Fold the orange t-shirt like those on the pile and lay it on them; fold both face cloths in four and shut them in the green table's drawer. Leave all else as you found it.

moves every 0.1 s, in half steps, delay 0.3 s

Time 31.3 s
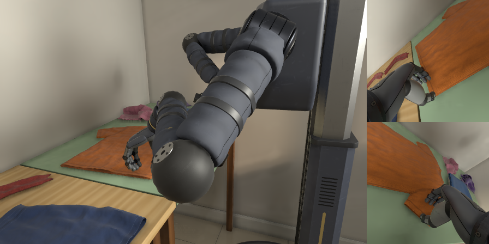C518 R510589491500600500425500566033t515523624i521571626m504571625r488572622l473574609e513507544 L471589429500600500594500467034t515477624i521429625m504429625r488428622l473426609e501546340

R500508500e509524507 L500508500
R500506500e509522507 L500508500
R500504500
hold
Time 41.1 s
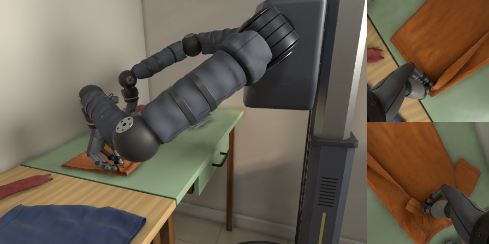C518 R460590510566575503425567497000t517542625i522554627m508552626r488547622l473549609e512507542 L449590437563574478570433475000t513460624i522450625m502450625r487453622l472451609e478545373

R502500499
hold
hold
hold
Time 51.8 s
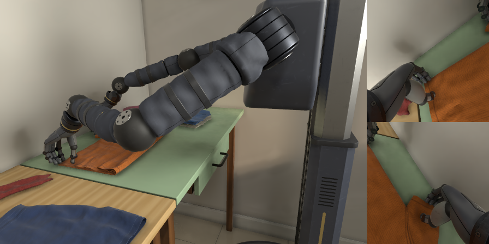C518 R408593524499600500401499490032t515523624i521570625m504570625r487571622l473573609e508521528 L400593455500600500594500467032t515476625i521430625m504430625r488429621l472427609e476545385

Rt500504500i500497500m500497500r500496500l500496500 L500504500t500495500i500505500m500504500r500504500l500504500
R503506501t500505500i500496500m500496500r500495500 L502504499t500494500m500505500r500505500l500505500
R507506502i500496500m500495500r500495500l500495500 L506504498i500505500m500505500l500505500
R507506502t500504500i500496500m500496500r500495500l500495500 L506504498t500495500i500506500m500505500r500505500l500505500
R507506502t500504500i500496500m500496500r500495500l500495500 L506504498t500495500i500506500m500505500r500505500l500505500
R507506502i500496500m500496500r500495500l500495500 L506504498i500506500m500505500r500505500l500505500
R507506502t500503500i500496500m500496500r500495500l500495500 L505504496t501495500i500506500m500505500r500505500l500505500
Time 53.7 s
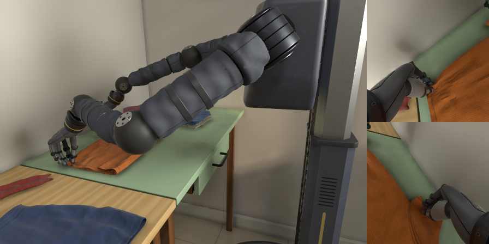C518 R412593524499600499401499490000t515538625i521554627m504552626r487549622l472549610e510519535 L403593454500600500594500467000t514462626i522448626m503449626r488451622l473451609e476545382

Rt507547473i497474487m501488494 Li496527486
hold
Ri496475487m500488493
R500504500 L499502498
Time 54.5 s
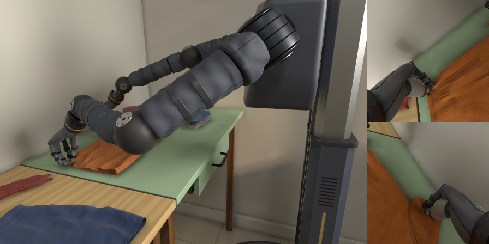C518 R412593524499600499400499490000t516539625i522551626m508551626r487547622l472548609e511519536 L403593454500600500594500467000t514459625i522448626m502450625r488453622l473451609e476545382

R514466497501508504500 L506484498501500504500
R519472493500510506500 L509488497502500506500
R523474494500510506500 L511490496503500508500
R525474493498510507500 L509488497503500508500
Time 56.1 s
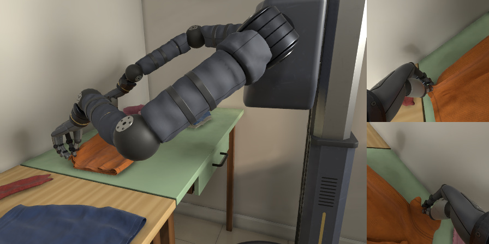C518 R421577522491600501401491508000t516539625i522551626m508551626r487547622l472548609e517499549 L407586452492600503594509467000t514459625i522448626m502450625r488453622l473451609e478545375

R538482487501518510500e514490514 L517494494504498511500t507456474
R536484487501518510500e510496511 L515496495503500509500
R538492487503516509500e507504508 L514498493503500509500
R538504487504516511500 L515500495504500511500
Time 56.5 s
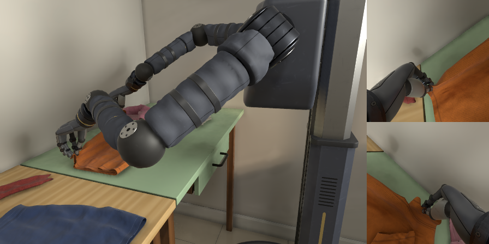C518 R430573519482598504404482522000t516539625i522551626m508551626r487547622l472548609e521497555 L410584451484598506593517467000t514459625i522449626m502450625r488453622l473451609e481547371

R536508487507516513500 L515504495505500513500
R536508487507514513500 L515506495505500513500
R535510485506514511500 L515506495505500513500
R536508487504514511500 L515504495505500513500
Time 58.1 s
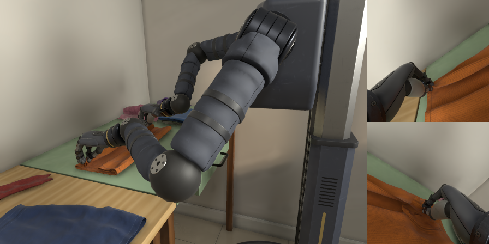C518 R458585508458586531431448551000t516539625i522551626m508551626r487547622l472548609e518516548 L422589447452586517581551471000t514458625i522449626m501450626r488453622l473451609e497558358

hold
hold
hold
R498498501497500497500t505544475i496476488m497487493r500501500l500501500 L500498500498500494500t507458476i496525487r500499500l499499500
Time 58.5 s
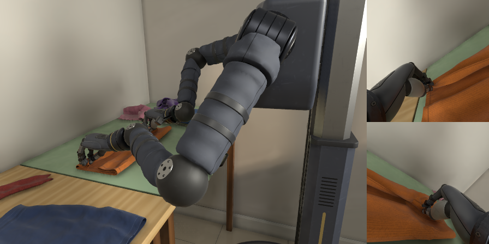C518 R461589507457583534435445553000t516539625i522551626m508551626r487547622l472548609e516522544 L423590447449584518579554472000t514458625i522449626m501450626r488453622l473451609e500559357

R499496503493500492500t503529486i498487494m496495496r500507501l500505500 L498496501497500491500t505473486i497513493m503504496r499493501l499495500
R499494503492500490500t501503496i499506499m499509499r499518502l498514501 L498494501497500491500t502499497i499495499m502491499r499482502l498487501
R499496503492500490500t501487499i499514500m501516500r499518500l500519500 L498496501496500489500t502515500i500487500m502484500r499481500l500480501
R495496504488498485500t501483500i497515499m501515500r500513499l500514500 L496496501493498481500t504518500i502482500m502486499r501487499l500485500
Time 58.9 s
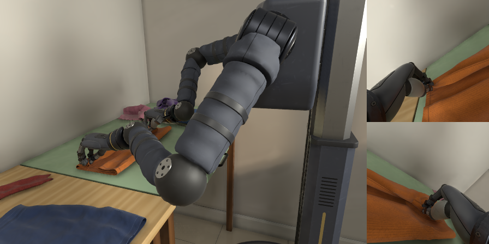C518 R461588507459585533434447554000t514540625i522551626m504551626r487547622l472549609e516521545 L423590447451585517580552471000t513458625i522449626m501450626r488453622l473451609e500559357

R491496505484496478500t501482501i498515499m500511500r501507498e511472526 L494496500491498474500t503518501i501486499r501493499l501492499
R490494508482494474500t500493501i499506500m500504501l501504499e514470527 L492496503489500470500t500507500i500495499m500496500l501497499
R492496507480494473500t500499500i500501500m500501500e516472526 L492496503489502468500t499501500m500500501
R492496507480494473500 L493496505489502470500i500502501
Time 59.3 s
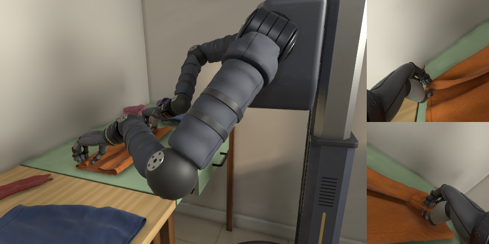C518 R461588508468591526429459557021t515529624i521565625m504566625r487566622l472567610e518519548 L423589447461591514586541470023t515471624i521434626m504434625r487434622l472432610e496556358

R489496506481494475500t500502500l500501500 L492496503489500470500t500493499i499500500r500503500l500503500
R489496506481494475500 L492496503489500470500t501486497i500503499m500502499
R491496505482494474500 L492496503489500470500t502483496i500506498m500503498r500504500
R491498505484496478500 L495498504491500474500t501490498i500504499m500502499l500502500
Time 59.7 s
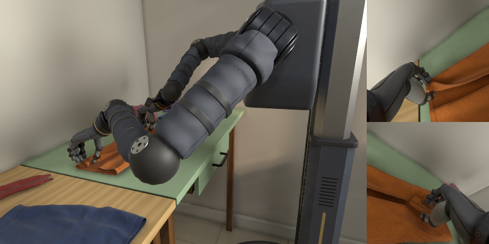C518 R460587509486598511420482558028t515525624i521568625m504568625r488568621l473570609e521513554 L422589447484598506593517467028t515475624i521432625m504432626r488432622l473430609e488551362

R493500505485496482500 L497500503492500477500t500499500i500501500
R497504503487494481500e501490502 L498502501493500479500t499504502r500502500l500502500
R496504501489496481500 L498502501493500479500t499505502i500498501l500502500
R496504501489496481500 L496502501493500479500t499505502i500498501
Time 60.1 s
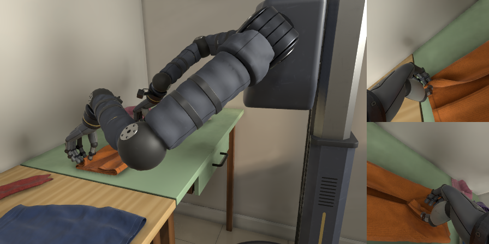C518 R458587509504600497417505556027t515526624i521568625m504568625r488568621l472570609e524510557 L421589447505600498594495467009t516459621i521437624m504435624r488436622l473434609e482547369

R498504501490496482500 L498502501493500479500m500500501r500501500l500502500
R513502495492498490500 L511502496t500503501r500501500e492490503
R528500488497498497500 L525500491499500496500
R535498485 L531498487m500501500r500501500l500501500
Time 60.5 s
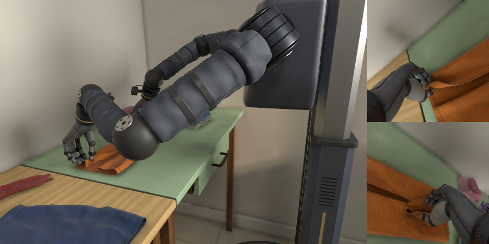C518 R458588509518598489417522551027t515526624i521568625m504568625r488568621l472570609e524508557 L421589447521597493592478468016t515465623i521434625m504435624r488438622l473436609e478545374

R536498483 L534500488
R534500484 L532502489t500507500i500499500m500498500r500494500l500493500
R533500486e503498503 L530500489
R535500485e504494505 L530500489
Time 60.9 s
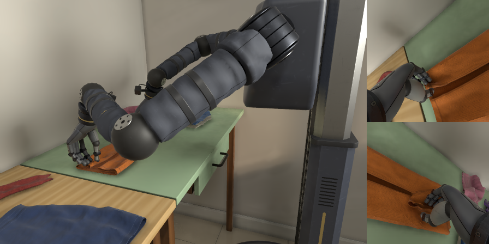C518 R464588507521597487417525550027t515526624i521568625m504568625r488568621l472570609e525509558 L427589445525597491591474468018t515467624i521434625m504435625r488439622l472437609e478544373

R535498485 L530500489
R534498484 L530500489
R533498486 L532498489
R532484493503496501500 L530484489501500502500
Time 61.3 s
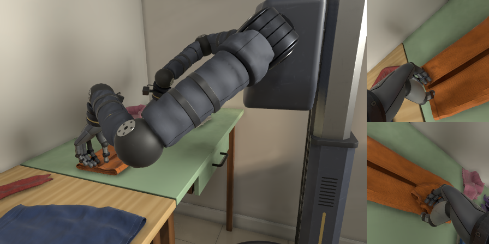C518 R471588503521597487417525550027t515526624i521568625m504568625r488568621l472570609e526508560 L433590443524597492591474468026t515473624i521433625m504433625r488433622l472430609e480545368

R527468499504492505500 L528468488502500506500
R526462501503490508500 L527460486503500508500
R529462503502488506500 L527460486503500508500
R527462503504488505500e519472519 L528460488502500506500
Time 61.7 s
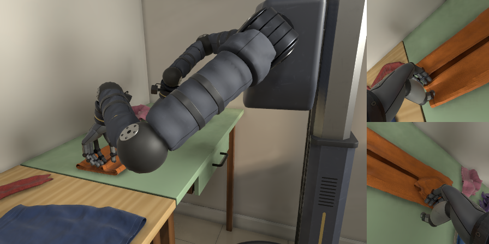C518 R478585501520597488416523548027t515526624i521568625m504568625r488568621l472570609e528508561 L440587441523597492591476468026t515474624i521433625m504433625r488433622l472430609e483546363

R525466504504490505500e515472514 L526464489502500506500
R516480503 L514478491
L505494496
R497498499500500500500
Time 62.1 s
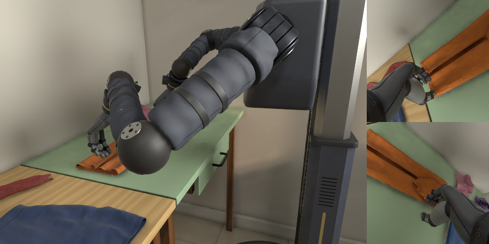C518 R484577502516598492411518542027t515526624i521568625m504568625r488568621l472570609e532503565 L446578438517598494593482467026t515474624i521433625m504433625r488433622l472430609e484543358

hold
hold
hold
B504500495
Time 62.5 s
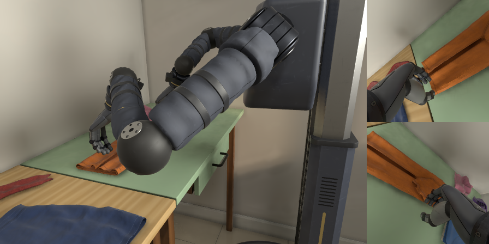C518 R485575502515599493410517541027t515526624i521568625m504568625r488568621l472570609e533501566 L447577437517598494593483467026t515474624i521433625m504433625r488433622l472430609e485542356

B515500481
R499502503 B527499464
L494504507 B533499457
L495504509 B528499464
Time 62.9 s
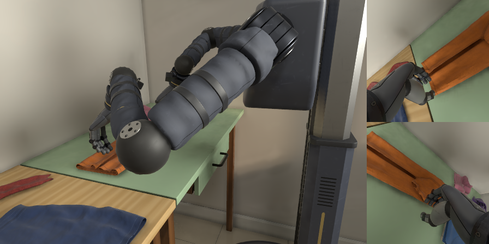C518 R485575503515599493411517542027t515526624i521568625m504568625r488568621l472570609e533501566 L446576439516598494593483466026t515474624i521433625m504433625r488433622l472430609e484542356

B515500481
L507494492
hold
hold
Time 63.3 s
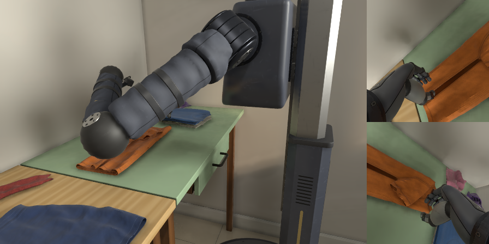C518 R480576520515598491416518551027t515526624i521568625m504568625r488568621l472570609e536501576 L434578460516598492588482456026t515474624i521433625m504433625r488433622l472430609e464542373

hold
hold
hold
hold
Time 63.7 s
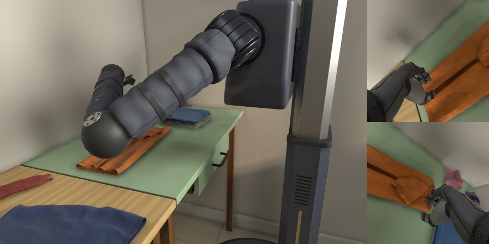C518 R482575518514599491416516551027t515526624i521568625m504568625r488568621l472570609e537501576 L436576458516599493588483456026t515474624i521433625m504433625r488433622l472430609e462542374

hold
hold
R491500482499486503500t500496500i500503500m500503500r500503500l500503500 L494500496501512502500t500503500i500496500m500497500r500496500l500497500
R485498461500472504500t500495500i500504500m500505500r500505500l500505500 L490500489504522503500t500505500i500495500m500495500r500494500l500495500
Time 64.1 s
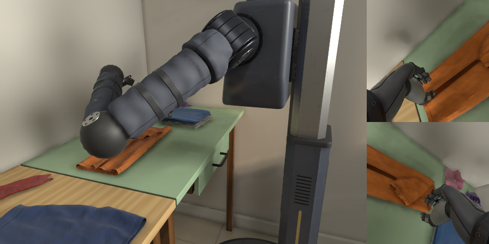C518 R481575518514599491416517551027t515526624i521568625m504568625r488568621l472570609e536501576 L435577459516598492588482456026t515474624i521433625m504433625r488433622l472430609e462542374

R484494450500466504500i500504500 L492498484505526502500
R482494451500464504500 L492498484505526502500
R483496453501466506500 L490498485504526504500
R482498455499466507500e477496485 L489498487504526504500
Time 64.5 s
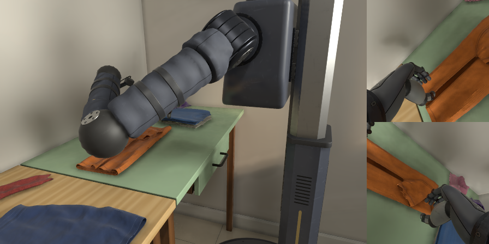C518 R479575513514599493409515539033t515523624i521571625m504571625r488572621l472574609e534501575 L434577457514599492583484447033t515477624i521429625m504429625r488428622l472427609e463541371

R482496455498466505500e479492484 L491498487504526504500
R484494454498466505500e479496486 L491498487504528503500
R483496453498466505500e479500486 L490498485504528503500
R483496453500466504500e479498484 L490498485506526504500
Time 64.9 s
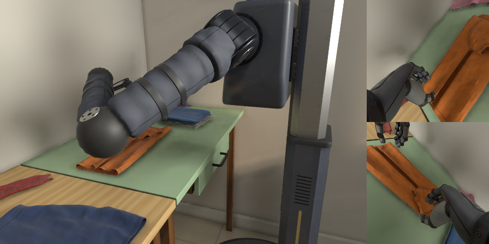C518 R475574503511599496402511514036t515522624i521572625m504573625r488573621l472575609e529501572 L431576454510599493571488431036t515478624i521428625m504428625r488427622l472425609e465538364

R484498454500468504500e478498482 L491500487505526502500
R484496454499466507500e480496483 L491498487504526503500
R484496454499466507500e479494481 L489498487504526504500
R484496454498466505500e478494478 L491498487504526504500
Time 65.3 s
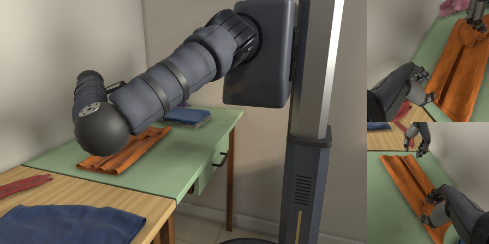C518 R471573493508600499401508488036t515522624i521572625m504573625r488573621l472575609e524500568 L429576451506600495555492417036t515478624i521428625m504428625r488427622l472425609e467534359

R484496454498466505500e478490478 L490498485504526503500
R482496455498468505500e476490474 L490500485505526502500
R482496455500468504500e478494473 L490500485505526502500
R483498453500466504500e474496470 L491500487504526503500
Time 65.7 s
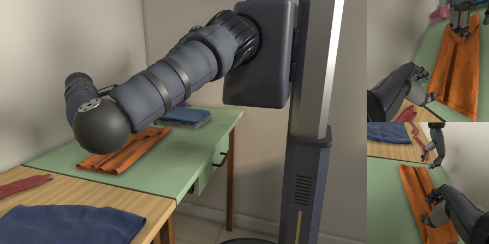C518 R467573482504600500407504463036t515522624i521572625m504573625r488573621l472575609e519499563 L427576448502600497538496407036t515478624i521428625m504428625r488427622l472425609e468532356

R478508446499466503500e469496460 L493506495501528502500
R472518440499468503500e462502450 L492512502501528502500
R471526436498470501500e461510444 L495522503500528500500e491514518
R469522437498470501500 L489516501500526500500
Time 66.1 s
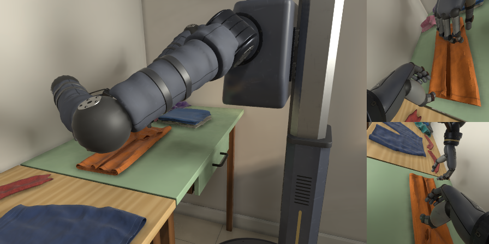C518 R463572472501600500420501440036t515522624i521572625m504573625r488573621l472575609e514497557 L424575445500600500518500402036t515478624i521428625m504428625r488427622l472425609e469531354

R471526438500468500500 L495520503500526500500
R469522437501468502500 L493516504500526500500
R471524436501468502500e477558445 L495518503500528500500
R471524436498468501500e486588449 L492516502500528500500
